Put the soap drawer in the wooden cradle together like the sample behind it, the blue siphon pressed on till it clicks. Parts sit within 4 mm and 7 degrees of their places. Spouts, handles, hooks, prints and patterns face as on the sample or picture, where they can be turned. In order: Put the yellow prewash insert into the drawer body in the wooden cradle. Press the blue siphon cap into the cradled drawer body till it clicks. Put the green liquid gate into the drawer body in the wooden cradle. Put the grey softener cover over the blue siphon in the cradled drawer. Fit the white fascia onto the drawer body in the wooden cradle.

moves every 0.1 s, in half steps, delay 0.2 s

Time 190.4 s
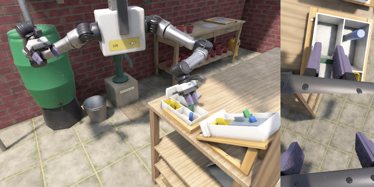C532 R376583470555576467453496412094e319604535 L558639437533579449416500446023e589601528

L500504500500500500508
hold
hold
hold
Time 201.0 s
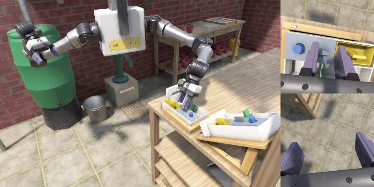C532 R376583470556576467453496412094e319604535 L542632434465591477446500584030e588590521

L509500580521502467500
L511502581521502467500
L511502581523502467500
L511502581523502467500
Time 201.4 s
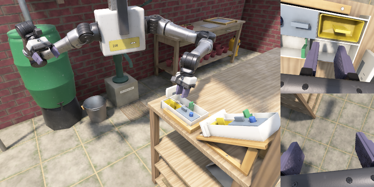C532 R376583470556576467453496412094e319604535 L544632450487599491447501585030e592585525

L511500581521502467500
L511500581521502467500
L511498581521502467500
L511500581523502467500e502476499
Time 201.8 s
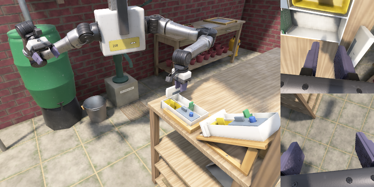C532 R376583470555576467453496412094e319604535 L546632467510599505448501585030e594581527

L509500580523502467500e500462494
L509504574519502470500e495448488
L507508565516502474500e492450485
L505518545512500481500e486460483
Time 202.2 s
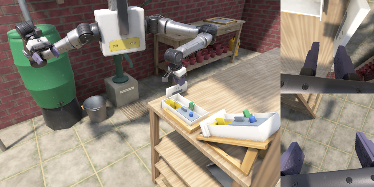C532 R376583470555576467453496412094e319604535 L549632483533593519449500586030e595574527

L503522526507500490500e486476483
L501516511e492490491
L499506502502500499500e495496494
hold
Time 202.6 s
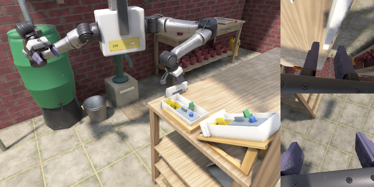C532 R376583470555576467453496412094e319604535 L549635491543587525450500586030e593569524

hold
L500500500
hold
L500506500
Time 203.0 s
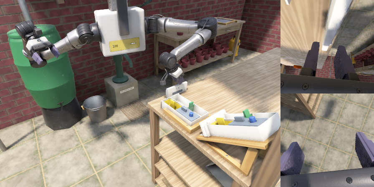C532 R376583470555576467453496412094e319604535 L549636491544586526450500586030e592568524

L500516500499500502500
L500524500
L500526500
L500518500
hold
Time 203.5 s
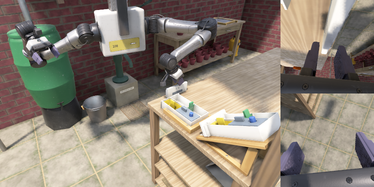C532 R376583470555576467453496412094e319604535 L549638491543587526450499586030e592570524

L500502500
L500502500500500500470
hold
hold
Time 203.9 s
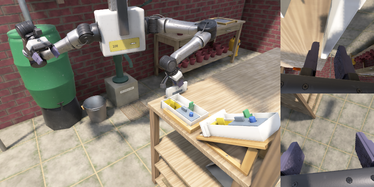C532 R376583470555576467453496412094e319604535 L549641491543587525450499586030e592571523

hold
hold
hold
hold
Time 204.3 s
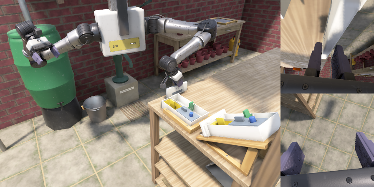C532 R376583470555576467453496412094e319604535 L549641491543587525450499586014e592571523

hold
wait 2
L500480500
L500462500500496500500
L497452497498482499500
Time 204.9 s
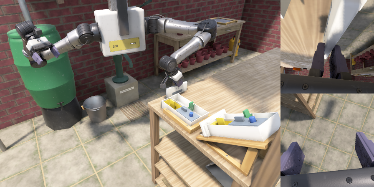C532 R376583470555576467453496412094e319604535 L549640492543587526450499586013e592571523

L492456498500470500500e497464497
L490466497500464500500e494460494
L490474497500462500500e492470493
L490482497500460500500
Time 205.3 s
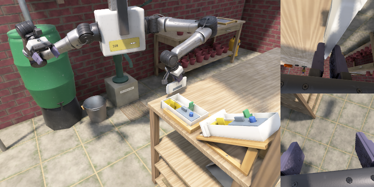C532 R376583470555576467453496412094e319604535 L548632491539587531438500578013e592567524

L489482497500460500500
L489482497500460500500
L489484497500460500500
L489486495500460500500
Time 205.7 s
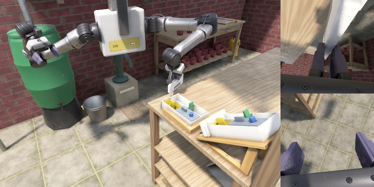C532 R376583470555576467453496412094e319604535 L546628491529587541418500558013e592563523

L489488495500460500500
L489488495500460500500
L489490495500460500500
L488492492500462500500
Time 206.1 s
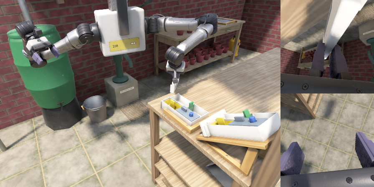C532 R376583470555576467453496412094e319604535 L544625489514587548404500529013e592563524

L488494492500462500500
L488494492500460500500
L488496490500460500500
L488498490500460500500e505498506
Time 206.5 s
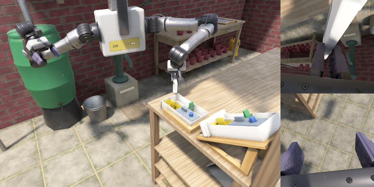C532 R376583470555576467453496412094e319604535 L541624488502587550400500505013e593563524

L488500490500460500500e506496508
L488500490500460500500
L489500488500460500500e509514511
L488498486500460500500
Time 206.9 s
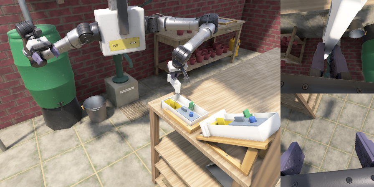C532 R376583470555576467453496412094e319604535 L539624486486587548404500472013e594563526

L488500486498460499500
L490500486500462500500
L490498486500462500500
L490498486500460500500
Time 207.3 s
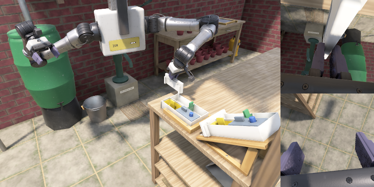C532 R376583470555576467453496412094e319604535 L536624483473587542416500446013e595565528

L490498486498460499500
L490498484500460500500
L491498483499460502500
L491500483499460502500
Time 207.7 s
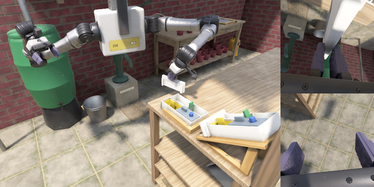C532 R376583470555576467453496412094e319604535 L534623481464587534431500427013e597566530

L491500483500460500500
L491500483500460500500
L491500483500460500500
L491500483500460500500
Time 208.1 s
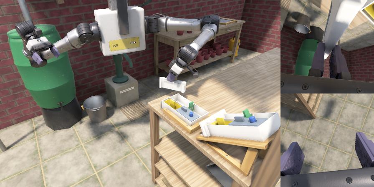C532 R376583470555576467453496412094e319604535 L532624477455587523455500411013e598566532

L493500481500460500500
L493502481500460500500e504488507
L493502481500462500500
L493502481500462500500
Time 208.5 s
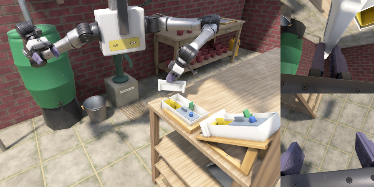C532 R376583470555576467453496412094e319604535 L530624473450587507486500401013e599565534

L494504479500460500500
L493504481500460500500
L493504481500460500500
L494502479500460500500
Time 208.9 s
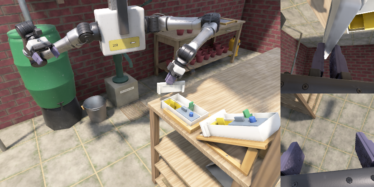C532 R376583470555576467453496412094e319604535 L529625469450587493514500401013e600564535

L494504479500460500500
L493504481500462500500
L497504482500464500500
L498506487500472500500
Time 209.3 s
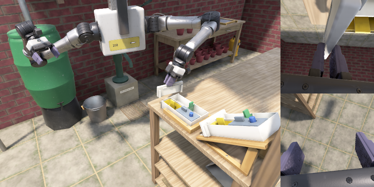C532 R376583470555576467453496412094e319604535 L528626465454587481538500408013e599562534

L498508491500482500500
L497504495500490500500
hold
hold
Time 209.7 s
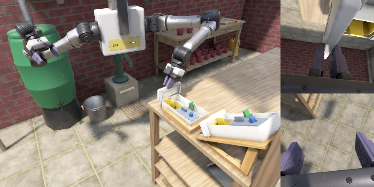C532 R376583470555576467453496412094e319604535 L527627463458586473554500416013e598560533

L502500501
hold
L502502501501500498500
L500506500499500498500e497494497
L501508498e497496497
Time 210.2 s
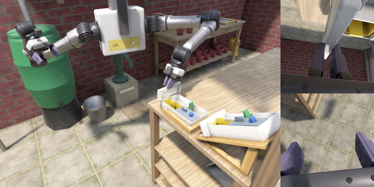C532 R376583470555576467453496412094e319604535 L527627463458587473555500416013e598560533

L501510498e495500494
L500510500e499502498
L500510500
L500510500
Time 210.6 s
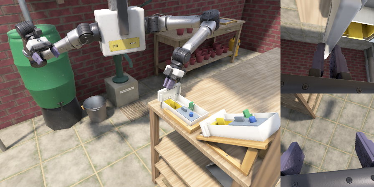C532 R376583470555576467453496412094e319604535 L527629462459587472555499416013e597560532

L502510501
L502512501
L500514500
L500512500
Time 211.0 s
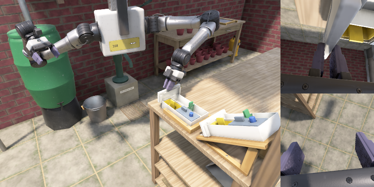C532 R376583470555576467453496412094e319604535 L527631463458587472555499416013e597561532

L500512500
L500512500
L500512500
L502512501
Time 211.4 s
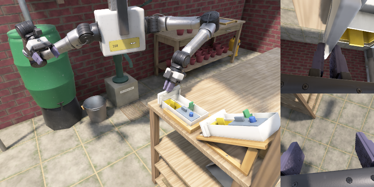C532 R376583470555576467453496412094e319604535 L527634463459587472555499416013e597562531

L502512501
L500512500
L500512500
L500512500
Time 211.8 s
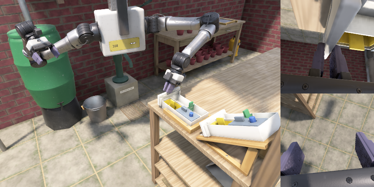C532 R376583470555576467453496412094e319604535 L527636463458587472555499416013e597563531

L500512500
L500512500
L502512501
L502512501
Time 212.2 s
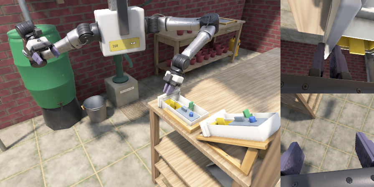C532 R376583470555576467453496412094e319604535 L527638463459587472555499416013e597565530

L500512500
L500512500
L500510500
L502512501
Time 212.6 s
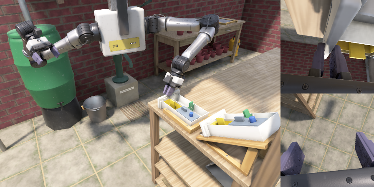C532 R376583470555576467453496412094e319604535 L527641463459587472555499416013e597566530

L502516501
L502512501
L502508501
L502504501
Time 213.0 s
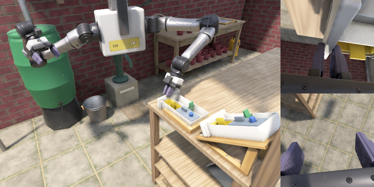C532 R376583470555576467453496412094e319604535 L527641463459587472554499416013e597566530

L500502500
hold
L500500500
hold
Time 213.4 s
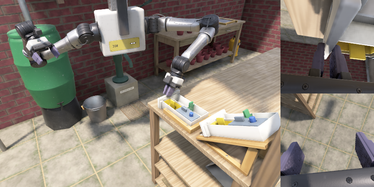C532 R376583470555576467453496412094e319604535 L527641463459587472554499416013e597566530

hold
hold
hold
hold
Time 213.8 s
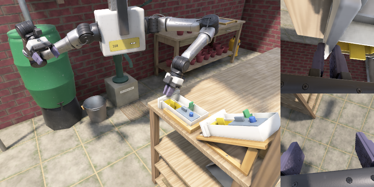C532 R376583470555576467453496412094e319604535 L527641463459587472555499416013e597566530

hold
L500502500500500500510
L500502500500500500507
hold
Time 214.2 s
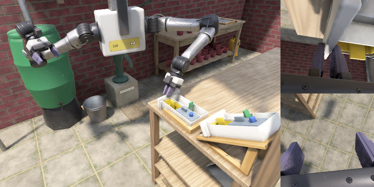C532 R376583470555576467453496412094e319604535 L527641463459587472555499416013e597566530

hold
hold
L500500500
L500490500
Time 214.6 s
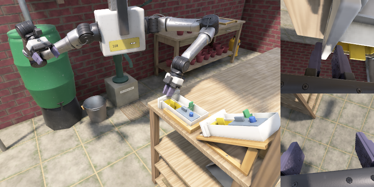C532 R376583470555576467453496412094e319604535 L527641463459587472555499416020e597566530

L500472500
L501448504500504500500
L500426515500514500500e510462522
L496418528500524500500
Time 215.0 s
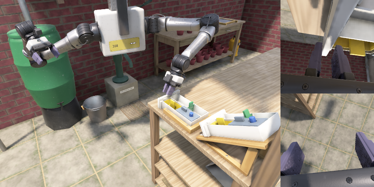C532 R376583470555576467453496412094e319604535 L527635463458587473554499416020e597564531

L495426538500532500500
L493442544502536501500
L495448543502538501500
L495458536500532500500
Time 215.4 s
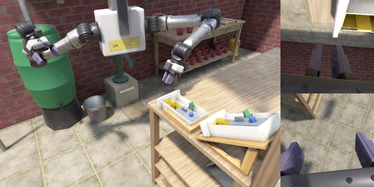C532 R376583470556576467453496412094e319604535 L526620470454587482536499407020e600558537

L496468526500524500500
L497482516500514500500
hold
hold
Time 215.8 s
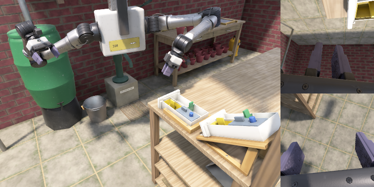C532 R376583470555576467453496412094e319604535 L525613476451587490518499402020e601557540

hold
hold
hold
hold
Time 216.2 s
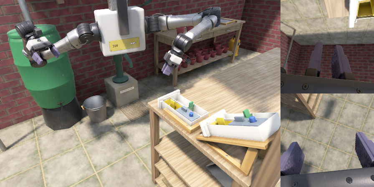C532 R376583470555576467453496412094e319604535 L525613476451587490518499402020e601557540

hold
hold
hold
hold
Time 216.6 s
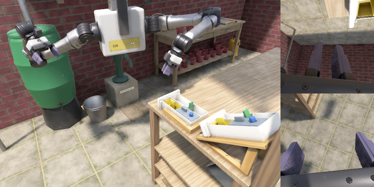C532 R376583470555576467453496412094e319604535 L525613476451587490518499402020e601557540

hold
hold
hold
hold
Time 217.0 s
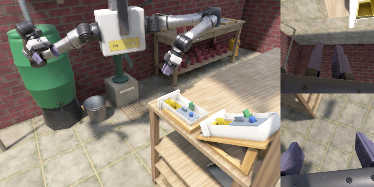C532 R376583470555576467453496412094e319604535 L525613476451587490518499402020e601557540

done
